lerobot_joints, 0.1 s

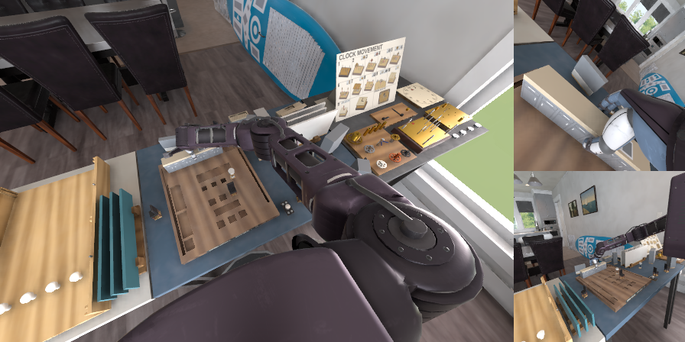R joints 69 9 -93 61 38 -57 68, 623 25 69, 0 0 -100, 100 3 0, 44, tips 13 11 104, 20 68 105, 6 68 105, -9 35 47, -18 35 43. Torso joints 682. Base. Head -25 58. Camera 114 -30 629, 48 -22 -85, -42 -91 0
{"j1.pos": 69.0, "j2.pos": 8.6, "j3.pos": -92.6, "j4.pos": 61.2, "j5.pos": 38.4, "j6.pos": -56.6, "j7.pos": 68.5, "grip.pos": 55, "thumb_x.pos": 12.8, "thumb_y.pos": 11.3, "thumb_z.pos": 104.5, "index_x.pos": 19.7, "index_y.pos": 68.0, "index_z.pos": 105.3, "middle_x.pos": 5.6, "middle_y.pos": 68.0, "middle_z.pos": 104.9, "ring_x.pos": -8.5, "ring_y.pos": 35.5, "ring_z.pos": 47.5, "little_x.pos": -18.3, "little_y.pos": 35.1, "little_z.pos": 43.1, "t1.pos": 682.2, "forward.pos": 0.0, "left.pos": 0.0, "turn_left.pos": 0.0, "pan.pos": -24.9, "tilt.pos": 58.0}

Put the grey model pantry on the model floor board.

{"j1.pos": 69.3, "j2.pos": 8.7, "j3.pos": -92.4, "j4.pos": 61.7, "j5.pos": 38.6, "j6.pos": -57.0, "j7.pos": 68.4, "grip.pos": 58, "thumb_x.pos": 12.9, "thumb_y.pos": 9.8, "thumb_z.pos": 104.4, "index_x.pos": 19.6, "index_y.pos": 68.4, "index_z.pos": 105.2, "middle_x.pos": 5.5, "middle_y.pos": 68.6, "middle_z.pos": 104.9, "ring_x.pos": -8.5, "ring_y.pos": 33.6, "ring_z.pos": 51.0, "little_x.pos": -17.8, "little_y.pos": 33.2, "little_z.pos": 45.7, "t1.pos": 682.3, "forward.pos": 0.0, "left.pos": 0.0, "turn_left.pos": 0.0, "pan.pos": -24.8, "tilt.pos": 58.0}
